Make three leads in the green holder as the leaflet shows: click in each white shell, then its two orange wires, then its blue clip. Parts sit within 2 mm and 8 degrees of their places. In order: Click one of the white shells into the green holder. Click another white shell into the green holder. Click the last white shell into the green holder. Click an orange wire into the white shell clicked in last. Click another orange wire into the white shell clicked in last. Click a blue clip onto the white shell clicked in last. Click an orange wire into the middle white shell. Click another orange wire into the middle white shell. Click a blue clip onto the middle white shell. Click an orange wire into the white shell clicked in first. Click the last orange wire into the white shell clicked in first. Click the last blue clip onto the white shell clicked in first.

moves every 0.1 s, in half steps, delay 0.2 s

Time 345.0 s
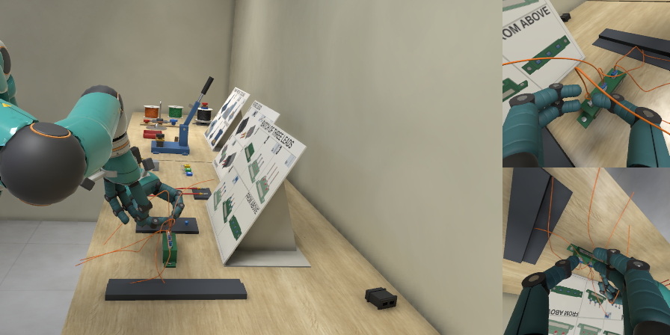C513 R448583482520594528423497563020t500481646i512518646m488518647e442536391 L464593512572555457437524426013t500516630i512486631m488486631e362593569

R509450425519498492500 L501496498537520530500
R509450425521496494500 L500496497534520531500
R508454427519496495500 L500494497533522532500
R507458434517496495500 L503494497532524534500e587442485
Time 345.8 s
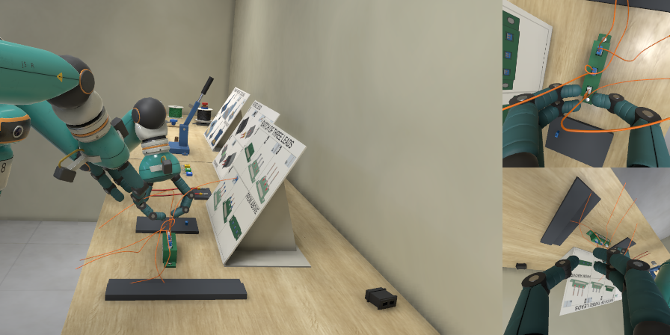C513 R452563453525581553420486558020t500481646i512518646m488518647e407507353 L463591512527595484409520463013t500515630i512486631m488486631e402572568

L501498498517516524500e543442491
L500498500509510515500
L500498500
hold
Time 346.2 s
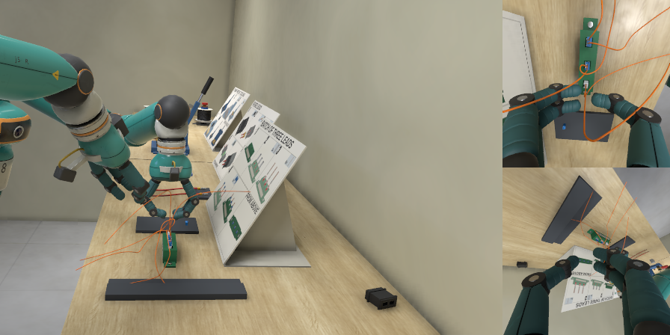C513 R452562451525580555419486557020t500481646i512518646m488518647e405503353 L463591512502600499402502481013t500515630i512486631m488486631e416556567

L501500498500500500500
hold
L500500500
hold
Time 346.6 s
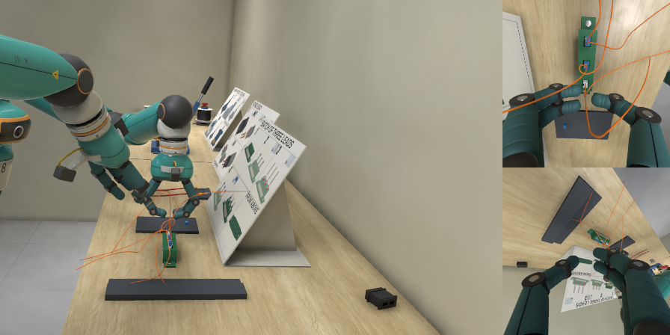C513 R452562451525580555419486557020t500481646i512518646m488518647e405503353 L463591512500600500402500482013t500515630i512486631m488486631e417555566

Lt500496500i500504500m500504500
Lt500495500i500505500m500505500
Li500505500m500505500
Lt500496500i500505500m500505500
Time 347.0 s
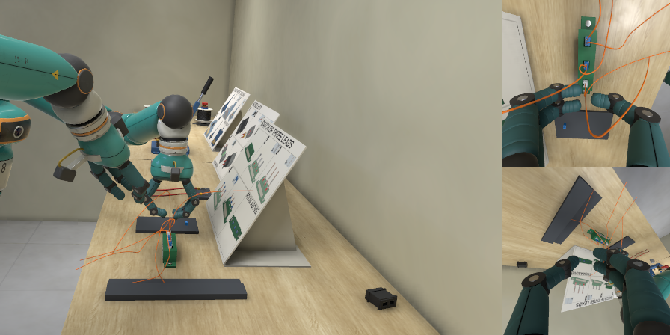C513 R452562451525580555419486557020t500481646i512518646m488518647e405503353 L463591512500600500402500482009t500514630i512487631m488487631e417555566

Lt500496500i500505500m500505500
Lt500496500i500505500m500505500
Lt500496500i500505500m500505500e502494504
Lt500496500i500505500m500505500
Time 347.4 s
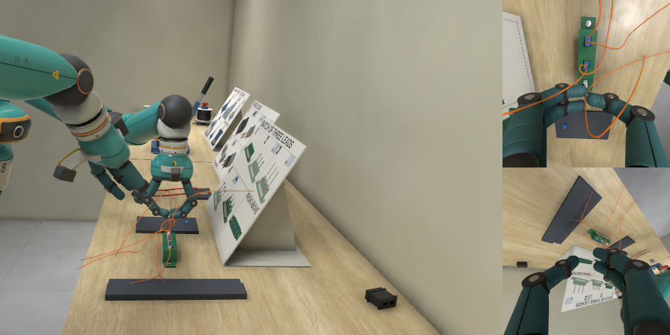C513 R452562451525580555419486557020t500481646i512518646m488518647e405503353 L463591512500600500402500482000t500509630i512492631m488492631e417555566

L503500500t500496500i500505500m500505500e505486507
L506500502t500495499e507482508
L507500503t500496497i500504498m500503498e507482508
L507500503t500491493i500508494m500508495e507484508
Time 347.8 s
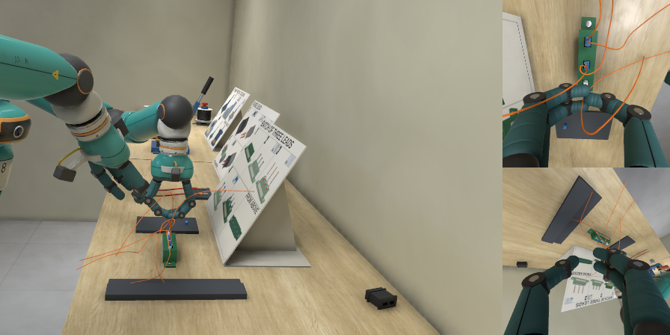C513 R452562451525580555419486557020t500481646i512518646m488518647e405503353 L463591512500600500402500482000t500506631i512497632m488497632e417553567

L507500503t500488491i500511493m500510493e505484507
L509500502500502500500t500489492i500509494m500509494e506486505
L507502501e506486505
L503510503i500509495m500508495e502490507
